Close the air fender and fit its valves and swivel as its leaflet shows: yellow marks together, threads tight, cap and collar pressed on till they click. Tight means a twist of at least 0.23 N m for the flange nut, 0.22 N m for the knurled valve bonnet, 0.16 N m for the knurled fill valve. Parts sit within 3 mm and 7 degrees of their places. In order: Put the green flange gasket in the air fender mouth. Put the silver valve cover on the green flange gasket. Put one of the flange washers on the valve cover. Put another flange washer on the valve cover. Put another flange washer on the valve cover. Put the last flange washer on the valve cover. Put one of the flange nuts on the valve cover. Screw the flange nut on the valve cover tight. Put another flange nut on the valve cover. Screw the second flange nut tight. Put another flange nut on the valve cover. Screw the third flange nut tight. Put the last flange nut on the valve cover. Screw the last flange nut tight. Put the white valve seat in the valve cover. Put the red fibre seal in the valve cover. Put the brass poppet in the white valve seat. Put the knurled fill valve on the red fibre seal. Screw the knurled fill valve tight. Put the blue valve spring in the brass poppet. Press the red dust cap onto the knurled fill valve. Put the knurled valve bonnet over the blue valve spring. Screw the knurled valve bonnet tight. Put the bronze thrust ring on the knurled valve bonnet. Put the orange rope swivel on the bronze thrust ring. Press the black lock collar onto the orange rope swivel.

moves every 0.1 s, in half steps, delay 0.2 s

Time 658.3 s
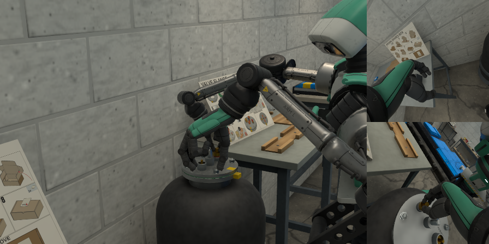C515 R526623624501600502600499495006t516535624i524554625m506557625r490542556l478542551e578556637 L511583475501600501598499481044t515483625i524424625m506423625r490460566l478461560e588577419

R500502498500610502500
R500502498500610502500
R498502498500610502500
R498502500500610502500e588488562
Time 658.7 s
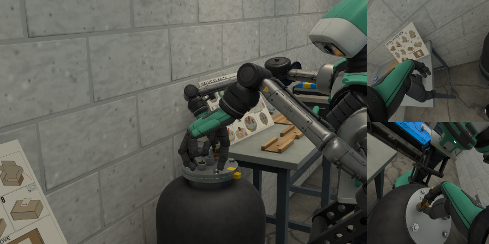C515 R526623624502600502568500427006t516535624i524554625m506557625r490542556l478542551e585559646 L512583475501600501598499481044t515483625i524424625m506423625r490460566l478461560e588577419

R498502500499610504500
R498502500500610502500m500495498r500501500
R498502502502610502500
R498502502502604502500
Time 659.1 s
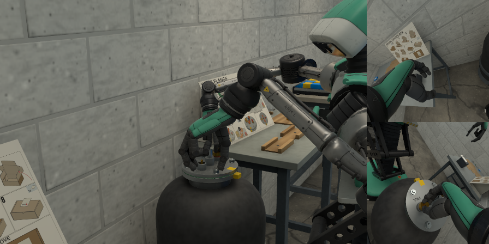C515 R526623624502600501497501400006t516535624i524553625m506557625r490542556l478542551e602557658 L512583475501600501598499481044t515483625i524424625m506423625r490460566l478461560e588577419

R498502502499568504500
hold
R498502502
hold
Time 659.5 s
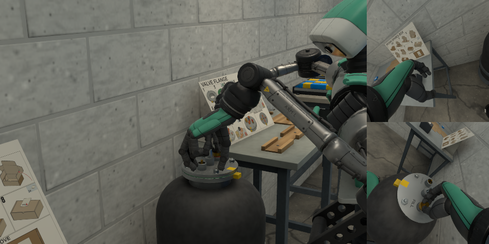C515 R526623623501600500435500424006t515535624i524553625m507557625r490543556l478542551e617553664 L512583475501600501598499481044t515483625i524424625m506423625r490460566l478461560e588577419

Rt500510498i499497499m500496499
R498500500500494500500t500503500i500499500m500499500
R498500500500486502500t500499500i500501500m500501500
R498500500500466502500i500501500m500501500
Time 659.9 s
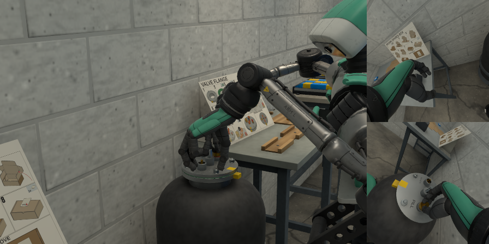C515 R526623623501600499434500425006t515535624i524553625m507557625r490543556l478542551e618553664 L512583475501600501598499481044t515483625i524424625m506423625r490460566l478461560e588577419

R498500500502446502500t500498499i500502500m500502500
R498500500502420500500i500503500m500503500e437508477
R500498500500400500500t499496500i500507500m500505500r500499501l500499501
R498496500500390500500i500509500r500500503
